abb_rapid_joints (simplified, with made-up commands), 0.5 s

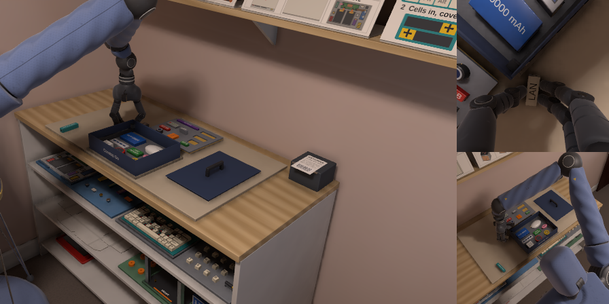R joints 124 10 -122 108 -55 24 43, 682 64 37, -1 0 -100, -80 60 1, 20, tips 0 -23 176, 15 21 178, -15 19 178. Torso joints 497. Base. Camera 12 -1432 782, 55 69 -47, 80 -59 7
MoveAbsJ [123.6,10.0,-122.5,108.2,-55.4,24.0,42.8], v10, fine, tool0;
g_MoveTo 20.2;
Set_thumb [0.0,-22.5,176.4];
Set_index [15.2,21.5,177.7];
Set_middle [-15.2,19.0,178.4];
Set_torso [497.2];
Set_base [0.0,0.0,0.0];

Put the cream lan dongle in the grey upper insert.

MoveAbsJ [123.9,10.1,-122.3,108.3,-55.6,24.3,42.9], v10, fine, tool0;
g_MoveTo 2.7;
Set_thumb [0.0,-9.8,171.9];
Set_index [15.2,13.1,175.4];
Set_middle [-15.2,8.0,174.8];
